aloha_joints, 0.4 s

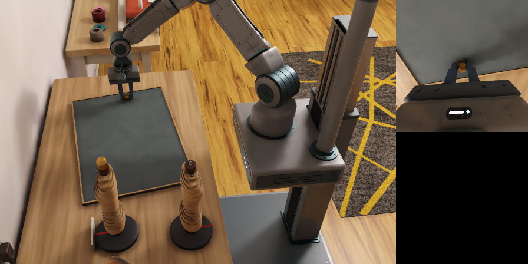R joints 53 48 41 94 -37 52 89, 559 -235 26, 1 1 -100, 100 6 1, 24. Torso joints 497. Base. Camera 438 1070 1014, -9 -73 -67, -99 11 1
[0.923, 0.837, 0.710, 1.645, -0.652, 0.905, 1.553, 0.22, 0.497, 0.000, 0.000, 0.000]

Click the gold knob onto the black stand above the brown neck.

[0.937, 0.773, 0.738, 1.651, -0.604, 0.954, 1.532, 0.15, 0.497, 0.000, 0.000, 0.000]
